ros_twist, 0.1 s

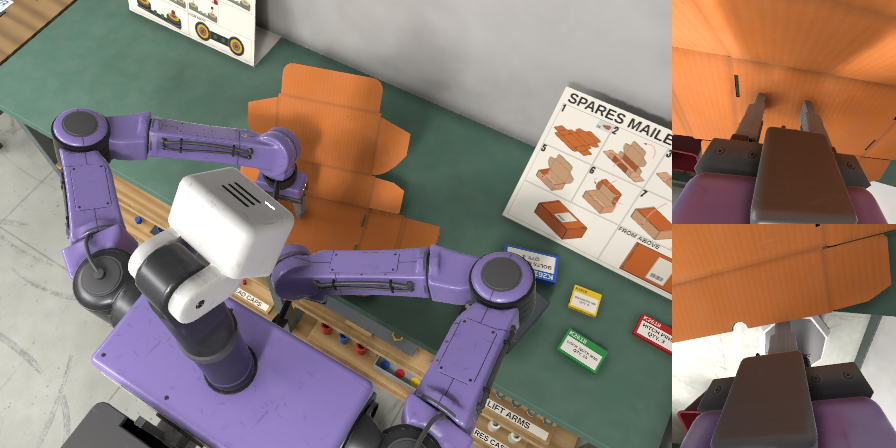R 303 69 25, 24 6 -97, 25 -97 0, 0. L 446 223 15, 1 0 -100, 25 -97 0, 50. Base. Camera -56 -247 1131, 41 28 -87, 52 -85 -3

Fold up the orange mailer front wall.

right_twist: {linear: {x: 0.067, y: 0.014, z: 0.083}, angular: {x: 0.00, y: 0.00, z: 0.00}}
right_gripper: {position: 0.000}
left_twist: {linear: {x: 0.000, y: 0.000, z: 0.000}, angular: {x: 0.00, y: 0.00, z: 0.00}}
left_gripper: {position: 0.050}
cmd_vel: {linear: {x: 0.000, y: 0.000}, angular: {z: 0.00}}
